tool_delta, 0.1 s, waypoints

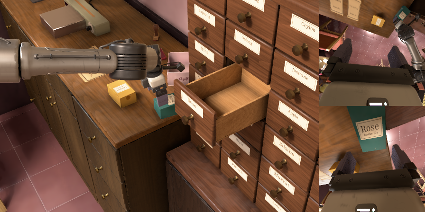R -70 987 1251, 9 99 4, 37 0 -93, 94. L -216 562 1450, 0 100 0, 67 0 -75, 94. Base. Camera 1079, -4 64 77, 100 6 0

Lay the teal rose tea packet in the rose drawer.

R517503529500502500494 B500500500
